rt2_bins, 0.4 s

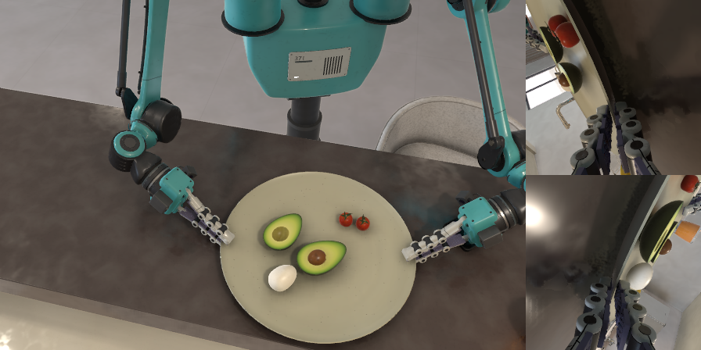R 664 -324 29, 63 66 -41, 10 45 89, 5. L 757 37 28, 13 -89 -43, 13 45 -89, 5. Camera 1167 -317 839, -62 9 -78, 15 99 0

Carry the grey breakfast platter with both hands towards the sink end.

0 127 128 132 128 128 128 254 128 128 132 128 128 128 254
